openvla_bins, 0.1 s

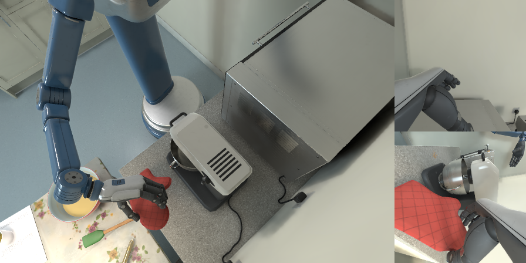R -178 278 814, 45 77 45, 82 -56 13, 90, tips 21 9 177, 30 123 178, 6 119 178, -17 116 173, -39 118 155. L 441 -407 587, -26 89 38, -74 -44 50, 136, tips 21 15 175, 30 -148 177, 6 -149 178, -18 -150 173, -40 -147 146. Camera 1950, -5 -39 -92

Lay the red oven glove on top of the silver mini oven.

128 128 128 128 128 128 144 128 128 128 128 128 128 128 128 128 128 128 128 128 128 128 128 128 128 128 128 128 255 128 128 128 128 128 128 128 128 128 128 128 128 128 128 128
